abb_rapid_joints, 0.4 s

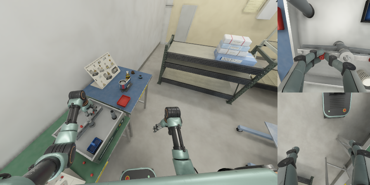R joints -3 -6 109 -6 -106 -92, 394 -214 954, 0 0 -100, 0 100 0, 126, tips 0 -75 146, 12 74 147, -12 74 147. L joints 25 15 76 17 -97 -31, 558 341 978, 8 -4 -100, -88 47 -9, 2, tips 0 9 144, 12 -7 146, -12 -14 146. Torso joints 901. Base. Camera 130 -6 1662, 68 -5 -74, -7 -100 0
T_ROB_R: MoveAbsJ [-3.1,-5.5,109.3,-5.8,-106.1,-91.9], vmax, fine, tool0;
T_ROB_R: g_MoveTo 126.1;
T_ROB_R: Set_thumb [0.0,-74.9,145.6];
T_ROB_R: Set_index [11.5,73.6,146.7];
T_ROB_R: Set_middle [-11.5,73.6,146.7];
T_ROB_L: MoveAbsJ [24.5,15.3,75.8,16.8,-96.5,-31.3], vmax, fine, tool0;
T_ROB_L: g_MoveTo 2.4;
T_ROB_L: Set_thumb [0.0,9.1,144.5];
T_ROB_L: Set_index [11.5,-7.3,145.8];
T_ROB_L: Set_middle [-11.5,-13.6,145.9];
Set_torso [900.7];
Set_base [0.0,0.0,0.0];

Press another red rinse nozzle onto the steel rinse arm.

T_ROB_R: MoveAbsJ [-2.5,-5.7,108.7,-6.0,-106.2,-91.9], vmax, fine, tool0;
T_ROB_L: MoveAbsJ [24.8,14.7,72.5,16.2,-94.0,-32.0], vmax, fine, tool0;
T_ROB_L: g_MoveTo 0.0;
T_ROB_L: Set_thumb [0.0,0.3,140.7];
T_ROB_L: Set_index [11.5,-2.0,143.4];
T_ROB_L: Set_middle [-11.5,-5.2,143.5];
Set_base [0.0,0.2,0.0];
